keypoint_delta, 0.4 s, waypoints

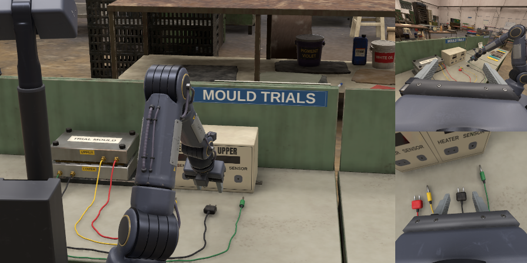R 25 829 1785, 16 82 56, 96 1 -29, 54. L -622 500 1587, 86 7 51, 51 -4 -86, 110. Base. Camera 921, 0 34 94, 100 1 0

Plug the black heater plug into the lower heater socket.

R498501504501500502501498502 L500500500500500500501500500 B500500500
